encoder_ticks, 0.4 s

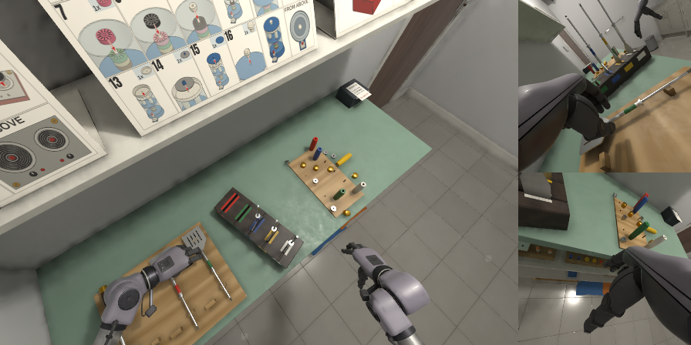R joints -50 28 132 10 -55 20, 195 -337 72, -21 0 -98, 98 4 -21, 96, tips 15 -12 123, 26 105 124, 5 106 125, -16 106 122, -40 102 103. L joints -34 31 124 74 -48 -63, 278 220 76, 18 -29 -94, -49 80 -34, 26, tips 15 -26 124, 22 -67 125, 5 -68 126, -11 -40 66, -27 -38 60. Torso joints 619. Base. Camera 222 -7 851, 44 -5 -90, -11 -99 0
1480,2365,3549,2161,1423,2274,96,15,-12,123,26,105,124,5,106,125,-16,106,122,-40,102,103,1659,2406,3455,2889,1499,1335,26,15,-26,124,22,-67,125,5,-68,126,-11,-40,66,-27,-38,60,619,0,0,2048

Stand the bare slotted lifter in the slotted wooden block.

1480,2365,3549,2162,1422,2274,96,15,-12,123,26,105,124,5,106,125,-16,106,122,-40,102,103,1694,2327,3416,2851,1449,1303,21,15,-31,123,22,-65,125,5,-65,125,-12,-40,65,-27,-38,59,619,0,0,2048
